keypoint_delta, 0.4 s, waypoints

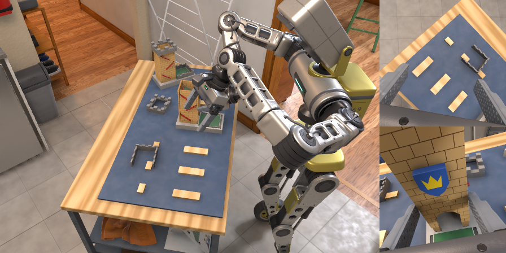R 47 876 1061, -89 42 16, 17 0 98, 71. L 11 647 721, -49 86 -14, -39 -7 92, 95. Base. Camera 1001, 0 69 72, 100 0 0

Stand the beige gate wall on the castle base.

R499519500503501510500501491 L500500500 B500500500
